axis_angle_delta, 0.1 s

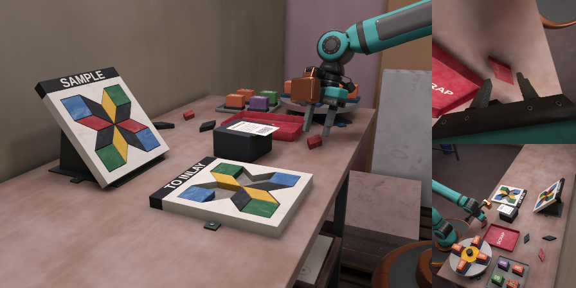R 449 184 43, 3 29 -96, -100 9 0, 53. Camera -80 1077 367, 68 -65 -34, -70 -71 -3

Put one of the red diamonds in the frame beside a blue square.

position: 0.0 0.4 -1.2; gripper: 4.7
